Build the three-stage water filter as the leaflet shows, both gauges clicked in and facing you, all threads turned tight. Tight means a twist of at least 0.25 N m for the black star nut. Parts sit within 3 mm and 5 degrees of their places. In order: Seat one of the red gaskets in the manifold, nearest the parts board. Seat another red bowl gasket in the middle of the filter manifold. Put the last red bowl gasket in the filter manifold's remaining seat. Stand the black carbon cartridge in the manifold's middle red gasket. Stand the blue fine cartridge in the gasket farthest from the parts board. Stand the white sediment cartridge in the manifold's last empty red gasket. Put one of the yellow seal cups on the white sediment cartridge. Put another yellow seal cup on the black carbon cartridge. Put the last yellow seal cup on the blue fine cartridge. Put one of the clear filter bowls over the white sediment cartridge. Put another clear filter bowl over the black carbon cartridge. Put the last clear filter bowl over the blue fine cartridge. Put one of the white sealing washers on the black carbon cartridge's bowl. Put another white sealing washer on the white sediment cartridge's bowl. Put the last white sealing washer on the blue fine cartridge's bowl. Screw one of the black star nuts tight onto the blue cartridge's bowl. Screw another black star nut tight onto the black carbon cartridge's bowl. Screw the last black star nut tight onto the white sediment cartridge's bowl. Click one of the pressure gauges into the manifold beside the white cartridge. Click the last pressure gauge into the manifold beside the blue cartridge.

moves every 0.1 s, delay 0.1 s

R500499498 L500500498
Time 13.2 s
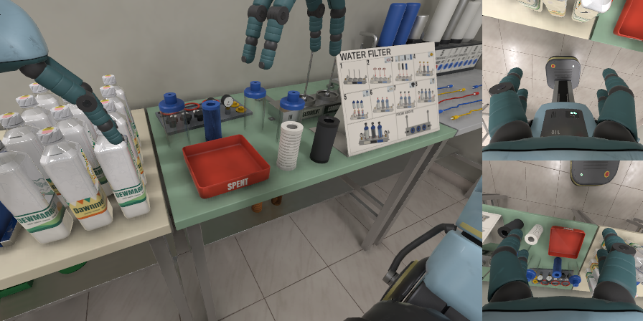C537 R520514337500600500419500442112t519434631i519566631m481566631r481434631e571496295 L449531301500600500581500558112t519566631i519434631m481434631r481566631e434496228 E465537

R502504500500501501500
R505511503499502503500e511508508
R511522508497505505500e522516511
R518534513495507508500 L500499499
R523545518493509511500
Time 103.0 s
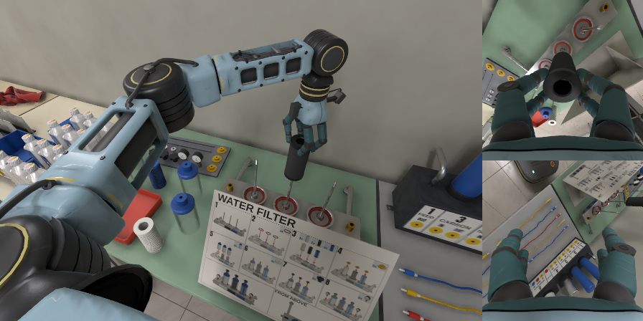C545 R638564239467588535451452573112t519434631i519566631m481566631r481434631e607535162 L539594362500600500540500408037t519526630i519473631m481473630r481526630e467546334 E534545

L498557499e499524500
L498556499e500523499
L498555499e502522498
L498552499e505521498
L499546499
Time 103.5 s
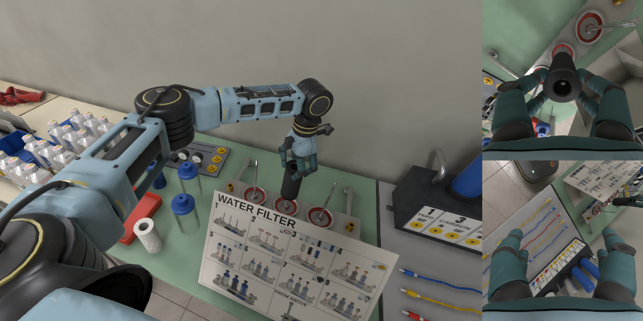C545 R638565239467588536451452573112t519434631i519566631m481566631r481434631e607535162 L539617362500600500540500408037t519526630i519473631m481473630r481526630e467556335 E534545

L499535499
L499525500
L498518499
L498513500
L498508499
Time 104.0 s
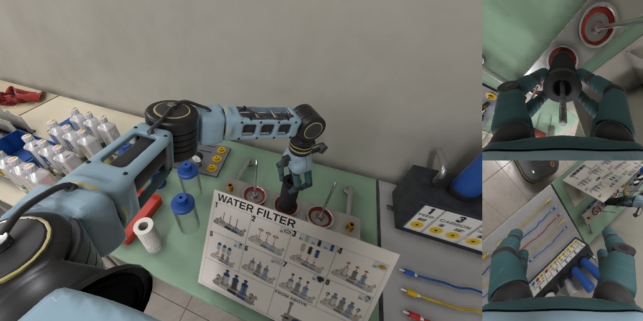C545 R638564239467588535451452573112t519434631i519566631m481566631r481434631e607535162 L539632362500600500540500408037t519526630i519473631m481473630r481526630e469562334 E534545

hold
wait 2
Lt500490498i500518495m500516496r500483496
Lt500497500i500506499m500505499r500494499
Lt500501500i500499500m500499500r500501500
L499500500t500503500i500497500m500497500r500503500
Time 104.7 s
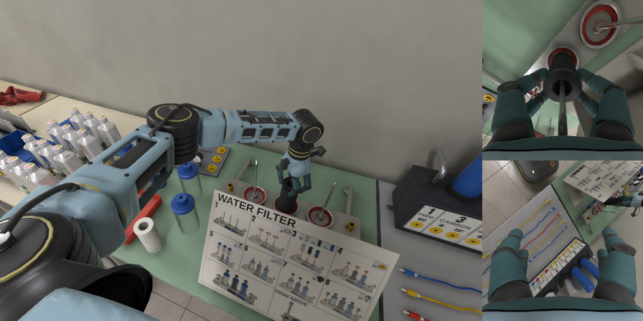C545 R638564239467588535451452573112t519434631i519566631m481566631r481434631e607535162 L539634362500600500540500408039t519527631i519472631m481473631r481527631e469563334 E534545

Lt500505500i500495500m500495500r500505500
Lt500508500i500492500m500492500r500508500
Li500494500r500507500
hold
Lm500498500r500502500
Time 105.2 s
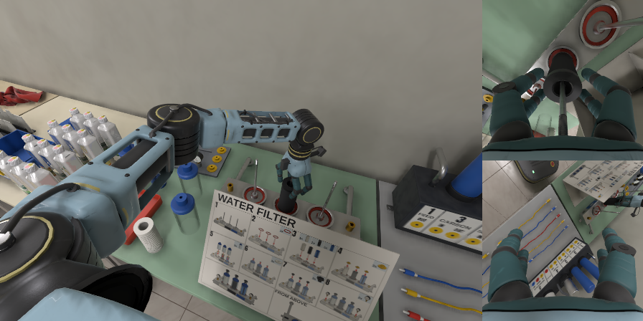C545 R638564239467588535451452573112t519434631i519566631m481566631r481434631e607535162 L539634362500600500540500408053t519535631i519465631m481466631r481534631e469563334 E534545

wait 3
L498492500
L498484500
L498471499
L498460499t500504500i500496500m500496500r500504500
L497446500e496477503
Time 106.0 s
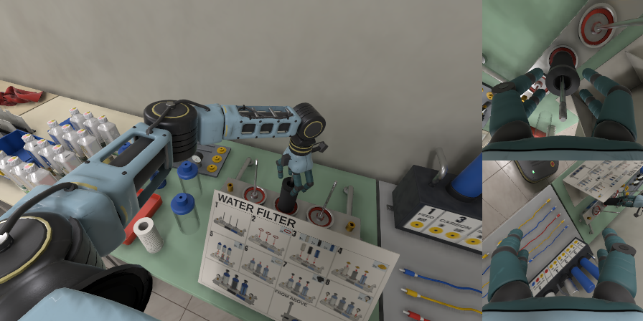C545 R638564239467588535451452573112t519434631i519566631m481566631r481434631e607535162 L539628362500600500540500408056t519536631i519464631m481464631r481536631e468562334 E534545

L495439501500501500500e495473503
L479446505500504500500e481475505
L460461511500507500500e464482504
L443479516500510500500
L433492519499511500500
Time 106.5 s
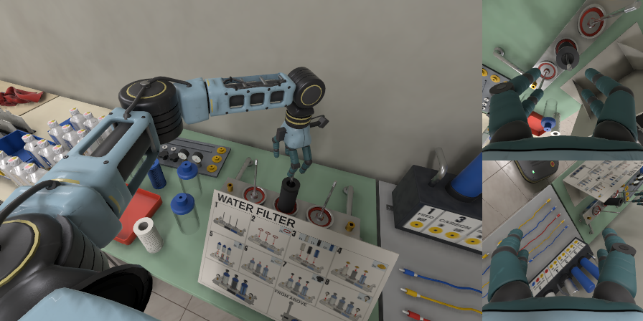C545 R638564239467588536451452573112t519434631i519566631m481566631r481434631e607535163 L532608364501600501536500407063t519540631i519461631m481460631r481540631e461553336 E534545

L428500520499512501500
L427504520499513501500
L427504520500513501500
L427504520500513501500
L428504520500513501500e453500485
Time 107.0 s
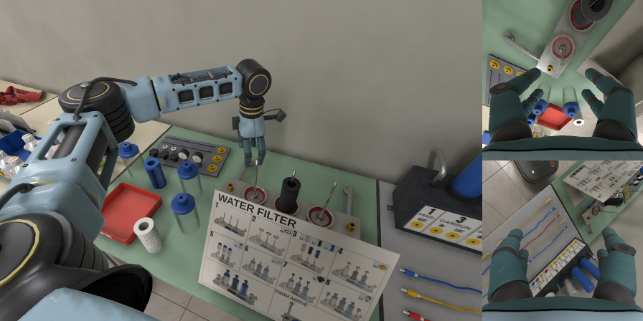C545 R638564239467588536451452573112t519434631i519566631m481566631r481434631e608535162 L504608371501600500519500402063t519540631i519461631m481460631r481540631e439553334 E534545

L428504520500513500500e458499484
L428504520500513500500e461499482
L428503520500513500500e465499482
L428503520500513501500
L429503520500513501500
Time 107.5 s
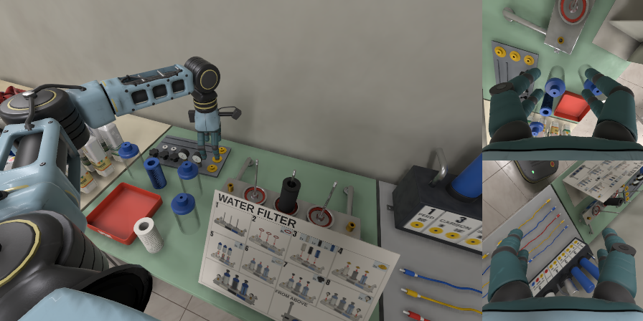C545 R638564239467588535451452573112t519434631i519566631m481566631r481434631e608535162 L475610380501600500500500400063t519540631i519461631m481460631r481540631e421553326 E534545

L429504520500513501500
L429504520500513501500
L429504520500513501500
L429504520501513501500
L429508519501512500500
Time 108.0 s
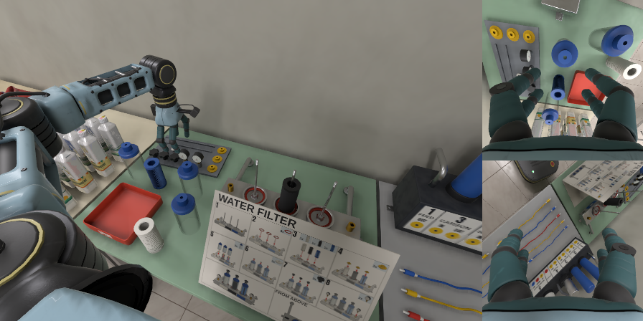C545 R638564239467588535451452573112t519434631i519566631m481566631r481434631e608535162 L446612388501600499482499402063t519540631i519461631m481460631r481540631e412553320 E534545

L432514518501512500500
L438527517501511501500
L447540515501510501500
L461550511500507501500
L473553507501505501500
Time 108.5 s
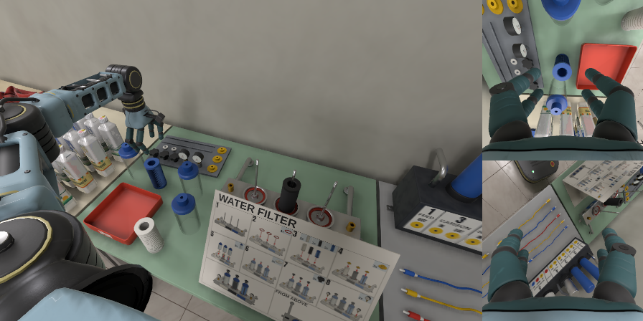C545 R638564239468588536451452573112t519434631i519566631m481566631r481434631e608535163 L421622395501600500467500406063t519540631i519461631m481460631r481540631e411555319 E534545

L485547504
L493536501
L498522499
hold
hold
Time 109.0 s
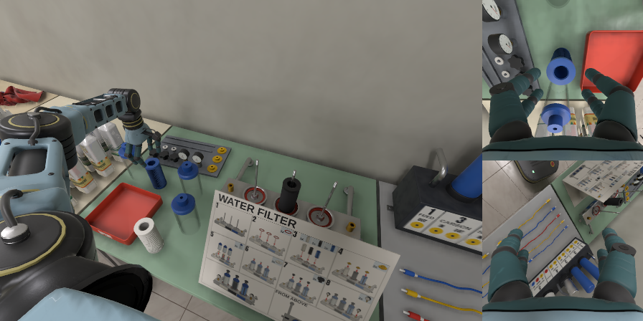C545 R638564239468588535451452573112t519434631i519566631m481566631r481434631e608535162 L415637396500600500464500407063t519540631i519461631m481460631r481540631e416561322 E534545

hold
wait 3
L501499499
L502499499
hold
hold
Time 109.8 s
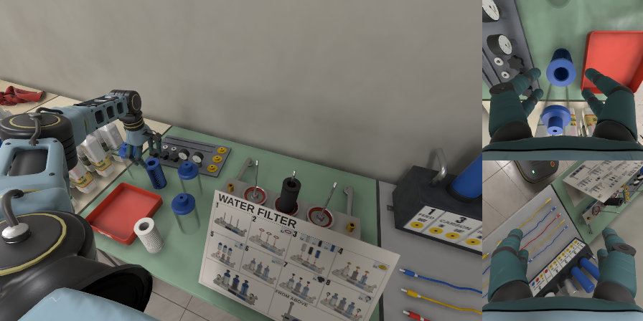C545 R638564239468588535451452573112t519434631i519566631m481566631r481434631e608535162 L416638396500600500464500407063t519540631i519461631m481460631r481540631e416561322 E534545

hold
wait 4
L500507499
L500514500e509504507
L500521501
L500523501500500500500
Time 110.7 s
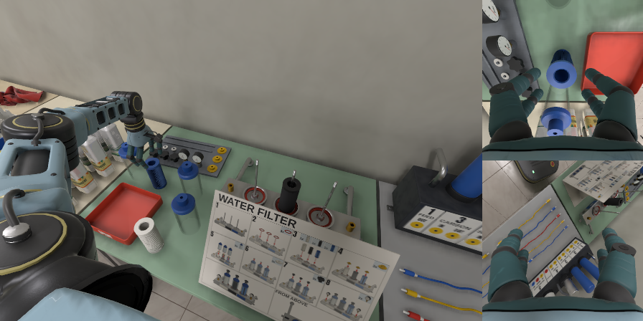C545 R638564239468588535451452573112t519434631i519566631m481566631r481434631e608535163 L416640396500600500464500407063t519540631i519461631m481460631r481540631e417561323 E534545

L500521500
L500517499
L499510499
hold
hold
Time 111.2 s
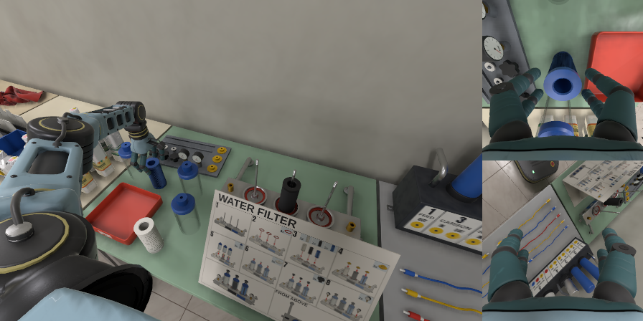C545 R638564239468588535451452573112t519434631i519566631m481566631r481434631e608535162 L416648396500600500464500407063t519540631i519461631m481460631r481540631e421565325 E534545

Lt500494500i500506500m500506500r500494500
Lt500488500i500512500m500512500r500488500
Lt500488500i500512500m500512500r500488500
Lt500488500i500512500m500512500r500488500
Lt500498500i500504500m500504500r500496500
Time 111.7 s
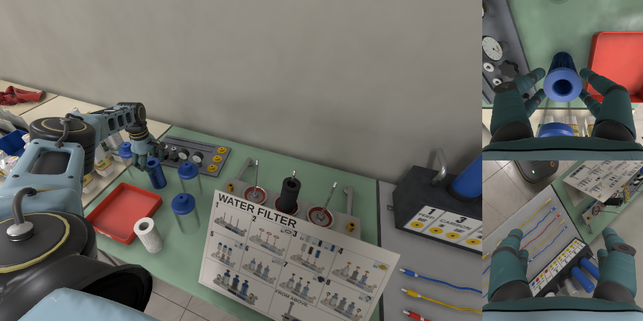C545 R638564239468588535451452573112t519434631i519566631m481566631r481434631e608535162 L416648396500600500464500407049t519532631i519467631m481467631r481533631e422565325 E534545

Lt500493498i500513497m500512497r500488497
Lt500487496i500522493m500521493r500479493
Lt500485495i500525491m500524492r500476492
Lt500488497i500520494m500519495r500481494
Lt499492498i500516496m500514496r500485496
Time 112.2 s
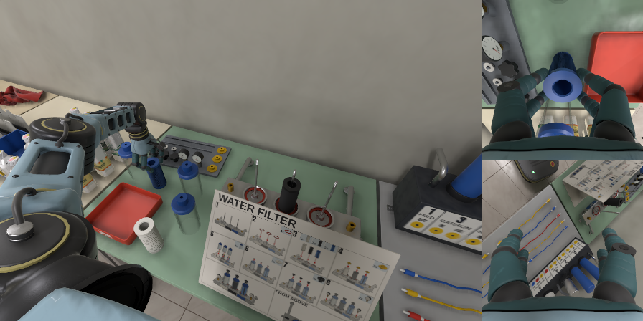C545 R638564239468588535451452573112t519434631i519566631m481566631r481434631e608535162 L416648396500600500464500407037t519526630i519473631m481473630r481527631e422565325 E534545

hold
hold
L500493499t500490498i500517495m500516496r500483496
L500485499t500488497i500520494m500519495r500481494
L500473499t500487497i500522493m500521494r500478493
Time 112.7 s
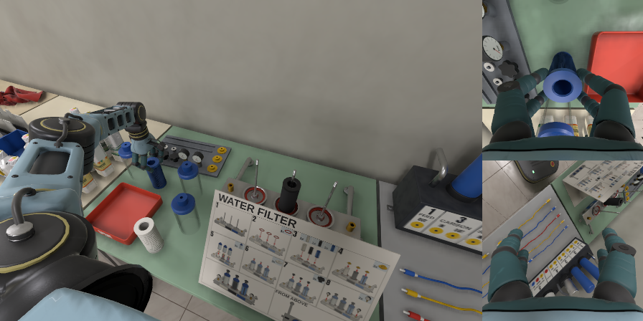C545 R638564239468588535451452573112t519434631i519566631m481566631r481434631e608535162 L416647396500600500464500407038t519527630i519473631m481473630r481527631e422565325 E534545

L499462498t500486496i500523492m500522493r500477492
L499447499t500488497i500521493m500519494r500480494
L499436498t500486496i500523492m500522493r500477493
L500429499
L500426498
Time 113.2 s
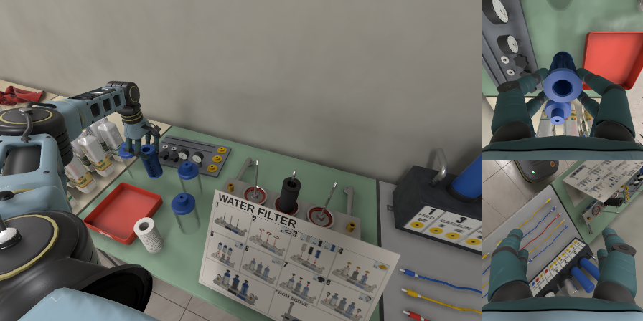C545 R638564239468588535451452573112t519434631i519566631m481566631r481434631e608535162 L416629396500600500464500407037t519526630i519473631m481474630r481527631e415558322 E534545

L500425499
L502425498499501500500
L507426496499502500500
L514427494499505500500
L526433490500509500500e505483503
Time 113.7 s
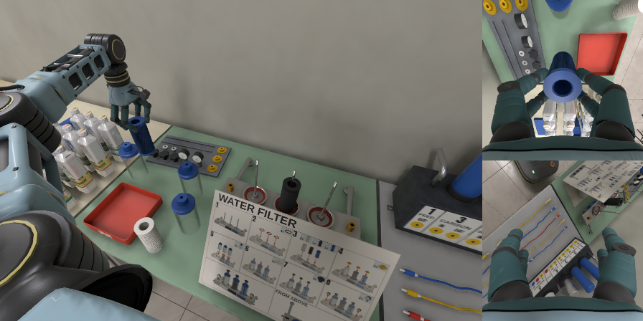C545 R638564239468588535451452573112t519434631i519566631m481566631r481434631e608535162 L417602396501600500463500407037t519526630i519473631m481474630r481527631e412552320 E534545

L538441486500514500500
L551455482500518500500
L561469479500522500500
L567483477499524500500
L571492476499525500500
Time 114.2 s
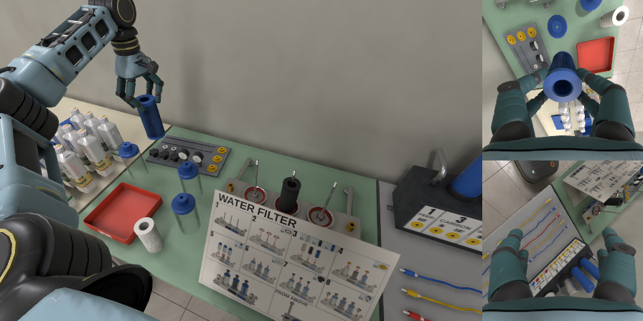C545 R638564239468588535451452573112t519434631i519566631m481566631r481434631e608535163 L435579391500600501443501418037t519526630i519473631m481474630r481527631e413547320 E534545

L572497476499525500500
L572499475499526499500e516495510
L572500475499526499500
L572500475499526499500
L572500475499526499500
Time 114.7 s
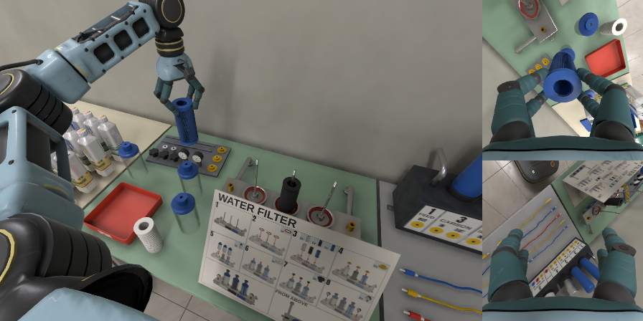C545 R638564239468588535451452573112t519434631i519566631m481566631r481434631e608535162 L461577383500600500420500440037t519526630i519473631m481474630r481527631e418545324 E534545

L572500475499526499500
L573500475500526499500
L572500475500526499500
L572500475500525499500
L571500475499525499500e550492513
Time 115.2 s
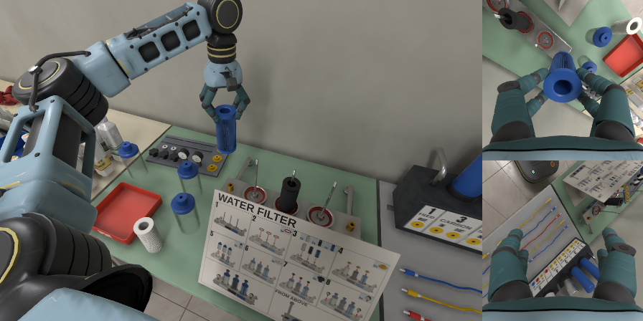C545 R638564239468588535451452573112t519434631i519566631m481566631r481434631e608535162 L490577374500600500404500471037t519526630i519473631m481474630r481527631e431543330 E534545

L571500475499525499500
L570499475500525499500
L570499475500526499500
L570499476500526499500
L570500476500525499500
